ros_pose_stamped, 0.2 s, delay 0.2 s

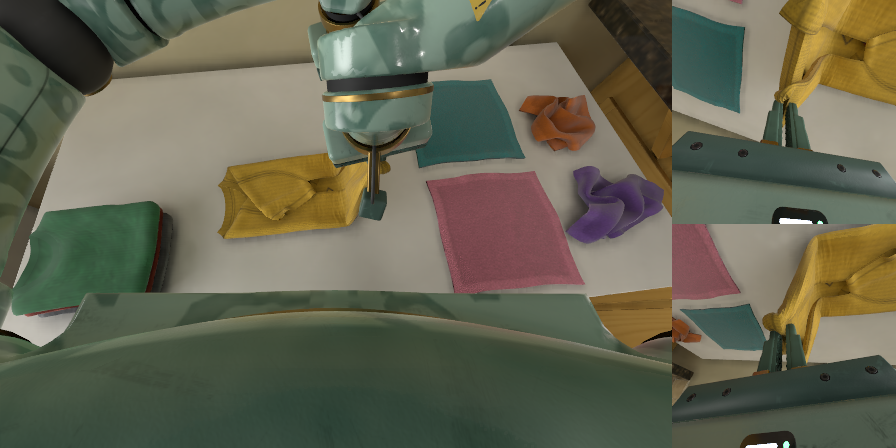R 383 -60 969, 37 -15 -91, -13 97 -21, 7. L 508 -41 973, 17 -19 -97, -13 97 -21, 6. Base. Head 0 69. Camera 146 0 1289, 36 0 -93, 0 -100 0
right_pose: {position: {x: 0.3827, y: -0.0599, z: 0.9694}, orientation: {x: -0.082, y: 0.975, z: -0.094, w: 0.184}}
right_gripper: {position: 0.0072}
left_pose: {position: {x: 0.5075, y: -0.0409, z: 0.9725}, orientation: {x: -0.075, y: 0.989, z: -0.101, w: 0.079}}
left_gripper: {position: 0.0061}
base: {forward: 0.0000, left: 0.0000, turn_left: 0.000}
head: {pan: 0.002, tilt: 1.200}

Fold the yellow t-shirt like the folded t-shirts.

right_pose: {position: {x: 0.3827, y: -0.0604, z: 0.9693}, orientation: {x: -0.082, y: 0.975, z: -0.094, w: 0.184}}
right_gripper: {position: 0.0049}
left_pose: {position: {x: 0.5078, y: -0.0415, z: 0.9729}, orientation: {x: -0.075, y: 0.989, z: -0.101, w: 0.083}}
left_gripper: {position: 0.0052}
base: {forward: -0.0023, left: 0.0142, turn_left: 0.000}
